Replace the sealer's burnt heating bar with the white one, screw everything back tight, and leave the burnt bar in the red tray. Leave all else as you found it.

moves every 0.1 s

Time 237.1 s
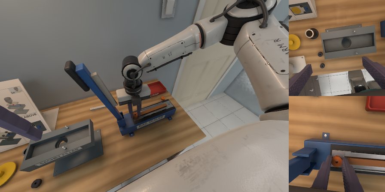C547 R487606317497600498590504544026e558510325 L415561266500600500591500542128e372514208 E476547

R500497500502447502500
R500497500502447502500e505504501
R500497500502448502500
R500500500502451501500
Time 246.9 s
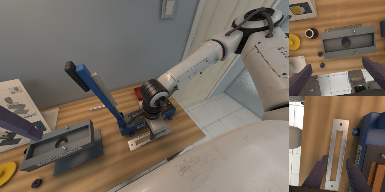C547 R505609298500600500459500591036e569514325 L415562266500600500591500542128e372515208 E476547

R503457519e522482490
R505472534e522492492
R507489545
R508498547
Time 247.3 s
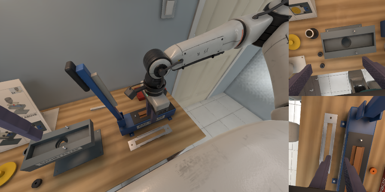C547 R507597311500600499459501591032e579510322 L415562266500600500591500542128e372515208 E476547

R507500542
R505500533
R503501524
R502501513
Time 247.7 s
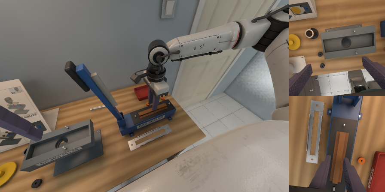C547 R509597326500600499459501591032e582513322 L415562266500600500591500542128e372515208 E476547

R501500504
hold
hold
hold
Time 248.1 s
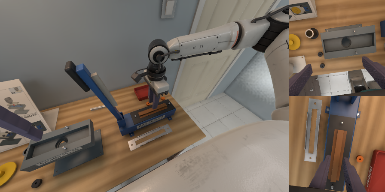C547 R509597327500600499459501591032e582513322 L415562266500600500591500542128e372515208 E476547

R500511500501500500500
R500522501
R500524500e496507503
R500520500e497504502
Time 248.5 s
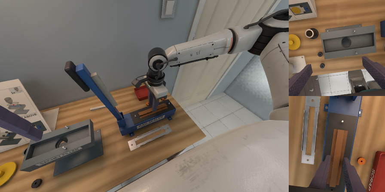C547 R509604327500600500459500591032e581516323 L415562266500600500591500542128e372515208 E476547

R499515500
R500511500
R500506500
hold
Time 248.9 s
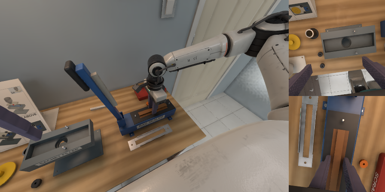C547 R509609327500600500459500591032e580517323 L415561266500600500591500542128e372514208 E476547

hold
R500500500500500500480
hold
hold
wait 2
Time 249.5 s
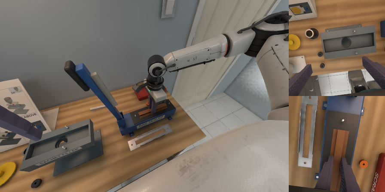C547 R509609327500600500459500591018e580517324 L415561266500600500591500542128e372514208 E476547

hold
R500499500
R500494500500500500493
R500488499500500500504
R499483497
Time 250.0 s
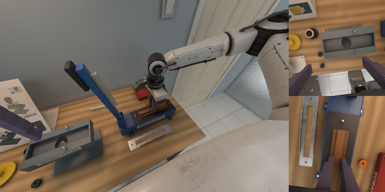C547 R509606327500600500459500591017e581516323 L415561266500600500591500542128e372514208 E476547

R498482492
R494486479
R491492465
R488497455
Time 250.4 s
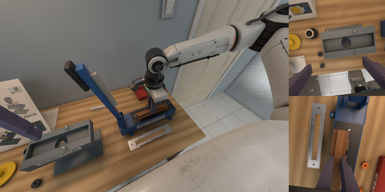C547 R507600318500600501459500591017e579513323 L415561266500600500591500542128e372514208 E476547

R487499450e478490504
R486500448e471488504
R486500448
R487501448
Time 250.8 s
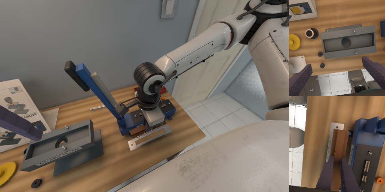C547 R501600296501600501459499591017e566508324 L415562266500600500591500542128e372514208 E476547

R487505450
R489520460
R493534472
R497540486e472521503
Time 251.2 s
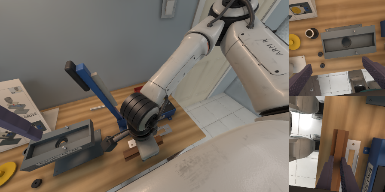C547 R497608278501600501459500591017e546511325 L415562266500600500591500542128e372514208 E476547

R499538496
R499531500
R500523501
R500516501
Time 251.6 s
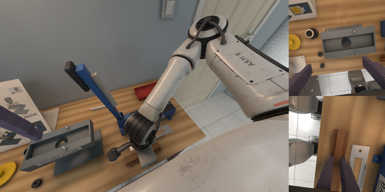C547 R497622277501600500459500591017e541520326 L415562266500600500591500542128e372515208 E476547

R500511500500500500515
R500506500
hold
hold
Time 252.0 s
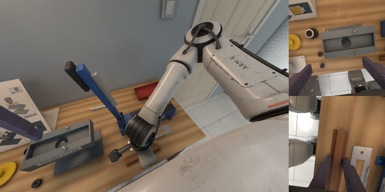C547 R497626277501600500459500591032e540522326 L415562266500600500591500542128e372515208 E476547

hold
hold
R500486500501500500496
R500471500
R500461500500500500500e513471496
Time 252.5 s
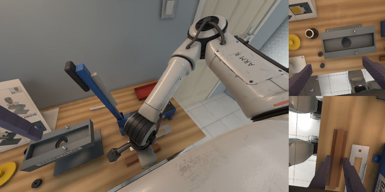C547 R497620277500600501459499591032e541518326 L415562266500600500591500542128e372515208 E476547

R501455501e517468494
R503454509e528471495
R506458519e537478496
R510473533e544492498
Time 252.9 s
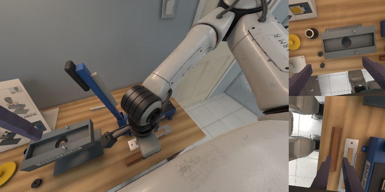C547 R498600281500600501459499591028e553506324 L415562266500600500591500542128e372515208 E476547

R513489545e545503499
R514498551
R514500551
R515500551
